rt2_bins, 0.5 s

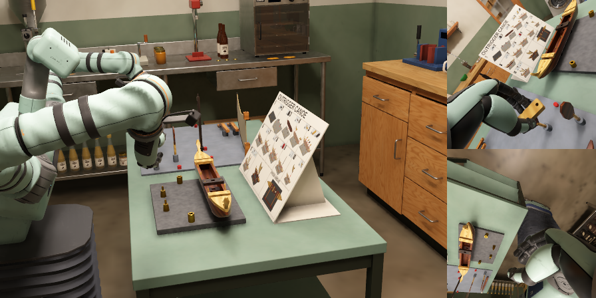R 404 -384 319, 31 93 -20, -42 -5 -90, 20, tips 13 23 105, 20 55 105, 5 56 105. L 445 357 197, 2 0 -100, -90 44 -1, 16, tips 13 -23 105, 20 -53 106, 6 -52 105. Base. Camera 357 -1330 626, 17 93 -32, 98 -20 -5

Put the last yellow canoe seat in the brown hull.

0 128 128 128 128 128 128 191 128 128 128 128 128 128 128 128 128 155 50 106 130 127 58 251 128 128 128 128 128 128 128 128 128 128 128 128
